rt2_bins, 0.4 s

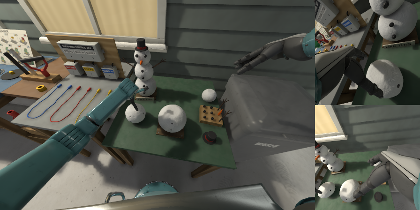R 445 -316 469, 23 65 -73, 79 -56 -25, 96, tips 15 -12 123, 21 106 124, 4 106 125. L 601 115 150, -3 -8 -100, -82 -57 7, 96, tips 15 20 119, 22 -109 123, 4 -110 124. Base. Head -6 50. Camera 146 -8 656, 64 -6 -76, -10 -100 0

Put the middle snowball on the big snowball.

0 161 173 79 113 126 156 0 128 128 128 128 128 128 128 128 128 133 142 131 110 123 75 0 128 124 129 128 134 130 128 134 130 128 128 128 128 128
